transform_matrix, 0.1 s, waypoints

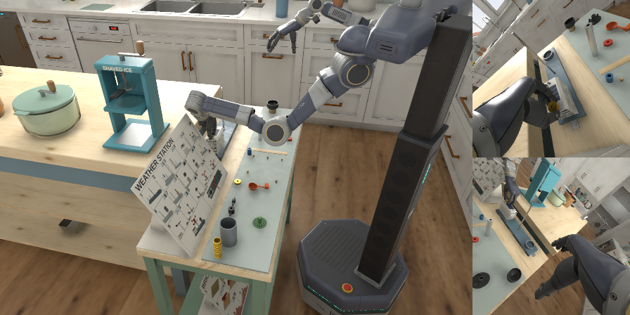R 584 -116 1117, 10 14 -98, 57 80 17, 96, tips 15 -12 123, 21 106 124, 4 106 125, -13 107 122, -28 104 102. L 554 382 917, 0 0 -100, -58 82 0, 16, tips 17 -30 124, 23 -62 126, 5 -62 125, -11 -43 56, -22 -41 51. Base. Camera -356 1167 1705, 56 -57 -61, -73 -69 -2
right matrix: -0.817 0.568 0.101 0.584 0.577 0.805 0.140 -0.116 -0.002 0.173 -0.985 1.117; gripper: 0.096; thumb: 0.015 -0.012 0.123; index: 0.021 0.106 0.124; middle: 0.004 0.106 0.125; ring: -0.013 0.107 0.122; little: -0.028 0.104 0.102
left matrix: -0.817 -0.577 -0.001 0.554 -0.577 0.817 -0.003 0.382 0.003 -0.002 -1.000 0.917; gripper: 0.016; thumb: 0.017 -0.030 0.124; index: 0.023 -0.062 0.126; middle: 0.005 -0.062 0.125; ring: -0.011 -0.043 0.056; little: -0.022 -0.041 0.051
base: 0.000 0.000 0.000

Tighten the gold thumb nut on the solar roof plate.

right matrix: -0.817 0.568 0.101 0.584 0.577 0.805 0.140 -0.116 -0.001 0.173 -0.985 1.118
left matrix: -0.816 -0.578 -0.005 0.554 -0.578 0.816 -0.001 0.382 0.004 0.002 -1.000 0.917; gripper: 0.002; thumb: 0.015 -0.039 0.121; index: 0.022 -0.057 0.124; middle: 0.005 -0.057 0.123; ring: -0.010 -0.042 0.057; little: -0.021 -0.041 0.051
